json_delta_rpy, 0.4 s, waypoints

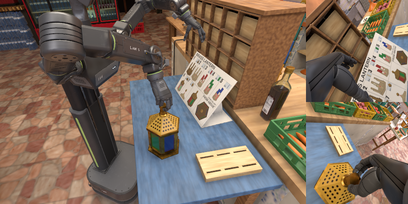R 464 -104 256, -19 12 -97, 82 -53 -22, 27, tips 13 19 104, 20 59 105, 5 59 105, -8 36 48, -19 35 43. L 478 338 386, 0 0 -100, -100 0 0, 81, tips 13 10 103, 18 -89 104, 3 -90 105, -11 -90 102, -24 -88 86. Base. Camera 668 -612 683, -35 72 -60, 92 40 -6

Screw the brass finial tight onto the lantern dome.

{"right": {"position": {"x": 0.2, "y": 0.6, "z": 0.1}, "rotation": {"roll": 0.0, "pitch": 0.0, "yaw": 9.7}, "thumb": {"thumb_x": -0.2, "thumb_y": -0.4, "thumb_z": 0.0}, "index": {"index_x": 0.4, "index_y": 0.7, "index_z": 0.3}, "middle": {"middle_x": 0.0, "middle_y": 0.2, "middle_z": 0.2}, "ring": {"ring_x": -0.1, "ring_y": -0.2, "ring_z": 0.3}, "little": {"little_x": 0.0, "little_y": 0.1, "little_z": 0.6}}, "left": {"position": {"x": 0.1, "y": 0.2, "z": -0.2}, "rotation": {"roll": 0.0, "pitch": -0.1, "yaw": 0.0}}, "base": {"forward": 0.1, "left": 0.3, "turn_left": 0.0}}
